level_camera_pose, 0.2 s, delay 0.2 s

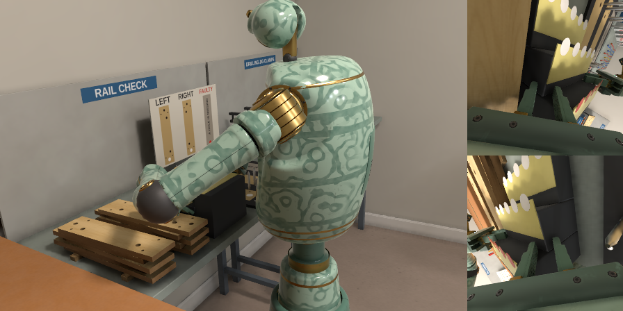R -59 523 1367, -41 67 -62, 37 74 56, 28. L -166 523 1199, 40 67 62, 36 -74 57, 28. Base. Camera 623, -2 29 96, 100 6 0
R485631592459567438537574556028 L459631550540567562536426557028 B500500500

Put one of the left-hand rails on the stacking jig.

R491630588460567438536574556028 L464630546541567562537426556028
